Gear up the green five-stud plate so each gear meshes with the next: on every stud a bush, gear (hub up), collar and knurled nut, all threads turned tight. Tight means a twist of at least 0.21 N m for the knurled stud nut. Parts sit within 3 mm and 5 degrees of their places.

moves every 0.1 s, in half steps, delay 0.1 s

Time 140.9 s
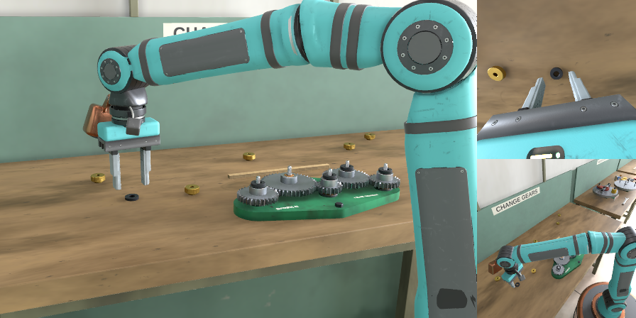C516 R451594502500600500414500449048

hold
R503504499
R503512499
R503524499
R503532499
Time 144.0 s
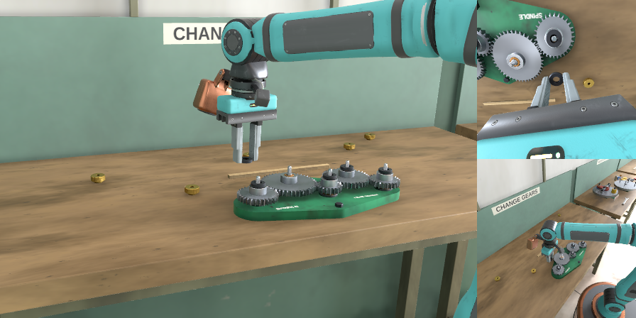C516 R514580505499600500414499449026

R615494502
R581504502
R551512501
R526512499
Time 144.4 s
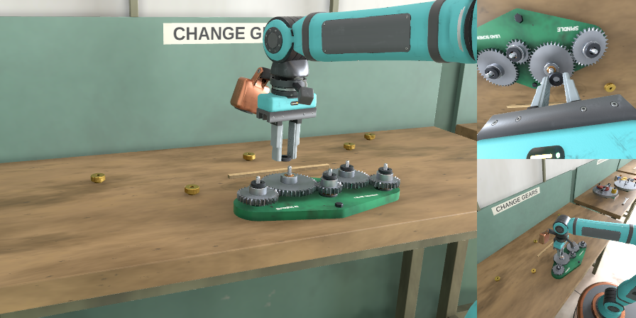C516 R529580506500600500414500449026

hold
hold
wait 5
R499498497
hold
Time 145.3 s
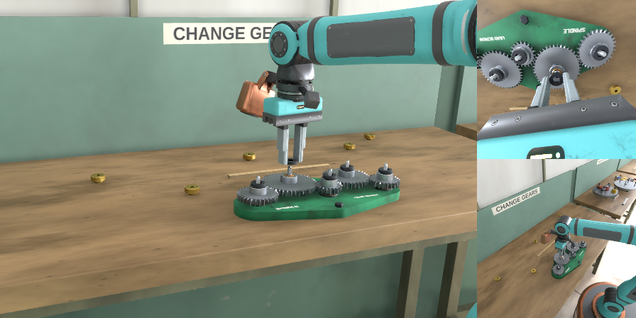C516 R531581506500600500414500449026

hold
hold
R501506498
R502514501
R502524501
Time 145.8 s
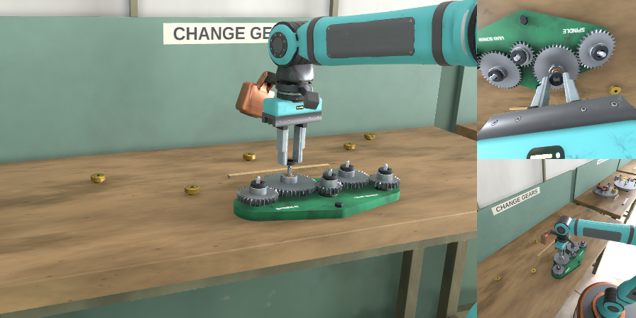C516 R530582506500600500414500449026

R501528498
R501528498
R501524498
hold
